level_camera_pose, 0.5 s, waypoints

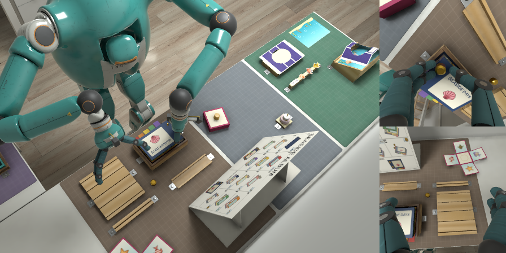R -145 1022 435, 39 77 -50, -77 -3 -64, 126, tips 0 -93 133, 12 92 135, -12 91 135. L 26 1138 615, -1 100 1, -9 1 -100, 26, tips 0 22 145, 12 -21 146, -12 -21 146. Base. Camera 2016, 5 87 50, 100 -6 0
R464756359539577450423497436126t500500500i500500500m500500500 L506785404499600501491501400026t500500500i500500500m500500500 B500500500

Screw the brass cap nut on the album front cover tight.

L507785404500600501586500449026i500501500m500501500
